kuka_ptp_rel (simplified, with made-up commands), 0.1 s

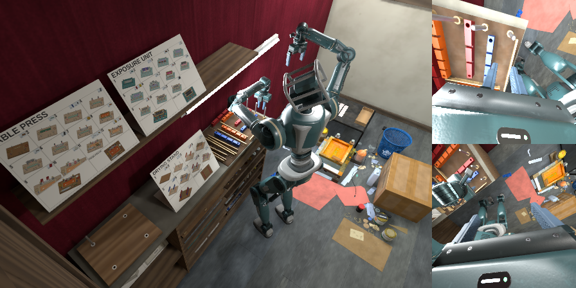R joints 163 35 -130 84 -38 108 -143, 372 -238 498, 0 0 -100, 0 -100 0, 110. L joints 94 5 -90 87 -86 91 11, 424 -54 168, -1 1 -100, -94 -33 1, 28. Torso joints 427. Base. Camera -672 1018 1430, 57 -35 -74, -54 -84 -1

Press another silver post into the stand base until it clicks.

L: PTP_REL {A1 -0.28, A2 -2.95, A3 -0.23, A4 -3.84, A5 -0.23, A6 -0.23, A7 -0.90}
